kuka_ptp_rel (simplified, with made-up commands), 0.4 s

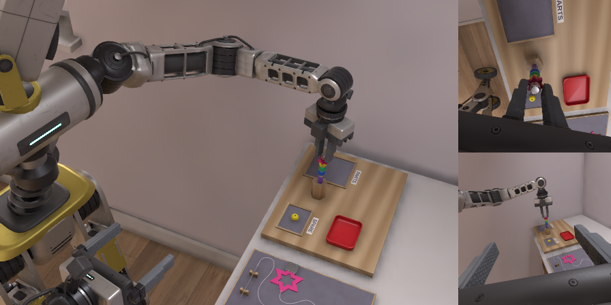R joints 28 26 -10 114 -72 75 -45, 398 -57 358, 0 100 -8, 100 1 5, 110. L joints 50 67 -39 74 72 -98 -102, 444 512 170, 0 0 -100, 98 -19 0, 21. Torso joints 463. Base. Camera 872 -443 1118, -44 59 -68, 80 60 0

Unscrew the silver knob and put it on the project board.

L: PTP_REL {A1 1.35, A2 0.59, A3 -2.37, A4 0.04, A5 0.97, A6 0.74, A7 -50.63}
